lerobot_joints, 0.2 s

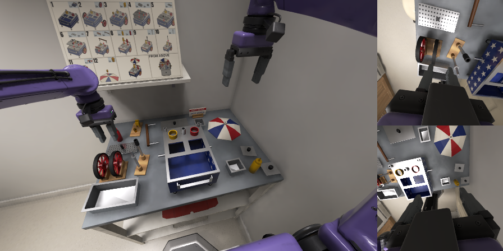R joints 169 14 14 73 122 122 148, 477 -261 406, 0 0 -100, 0 -100 0, 94. L joints 152 16 21 88 6 -94 47, 508 214 210, -14 0 -99, -1 -100 0, 34. Torso joints 671. Base. Head -12 43. Camera 131 -18 572, 72 -15 -68, -21 -98 0
{"right_j1.pos": 168.7, "right_j2.pos": 13.7, "right_j3.pos": 14.5, "right_j4.pos": 73.4, "right_j5.pos": 122.0, "right_j6.pos": 121.8, "right_j7.pos": 147.7, "right_grip.pos": 100, "left_j1.pos": 151.7, "left_j2.pos": 16.0, "left_j3.pos": 20.6, "left_j4.pos": 88.0, "left_j5.pos": 6.4, "left_j6.pos": -93.7, "left_j7.pos": 47.0, "left_grip.pos": 36, "t1.pos": 670.5, "forward.pos": 0.0, "left.pos": 0.0, "turn_left.pos": 0.0, "pan.pos": -12.0, "tilt.pos": 43.0}

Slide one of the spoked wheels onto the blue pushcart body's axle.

{"right_j1.pos": 168.9, "right_j2.pos": 13.7, "right_j3.pos": 14.4, "right_j4.pos": 73.6, "right_j5.pos": 122.0, "right_j6.pos": 121.8, "right_j7.pos": 147.7, "right_grip.pos": 100, "left_j1.pos": 149.6, "left_j2.pos": 18.3, "left_j3.pos": 18.6, "left_j4.pos": 90.7, "left_j5.pos": 2.6, "left_j6.pos": -89.8, "left_j7.pos": 44.3, "left_grip.pos": 36, "t1.pos": 670.6, "forward.pos": 0.0, "left.pos": 0.0, "turn_left.pos": 0.0, "pan.pos": -12.0, "tilt.pos": 43.0}
